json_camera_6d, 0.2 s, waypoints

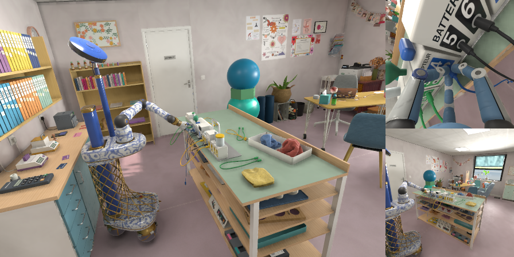R -2 20 2028, 80 43 43, -51 85 11, 7, tips 0 -8 143, 11 5 145, -13 5 145. Base. Camera 1660, -8 -93 -36
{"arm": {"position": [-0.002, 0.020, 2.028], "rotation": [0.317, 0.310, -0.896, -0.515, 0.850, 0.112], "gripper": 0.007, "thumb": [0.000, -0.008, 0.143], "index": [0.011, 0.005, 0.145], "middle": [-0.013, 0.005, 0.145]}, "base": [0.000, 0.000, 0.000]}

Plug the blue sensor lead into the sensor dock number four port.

{"arm": {"position": [0.001, 0.019, 2.029], "rotation": [0.317, 0.312, -0.896, -0.512, 0.851, 0.115], "gripper": 0.000, "thumb": [-0.001, -0.007, 0.143], "index": [-0.003, 0.000, 0.138], "middle": [0.001, 0.000, 0.138]}, "base": [0.000, 0.000, 0.000]}
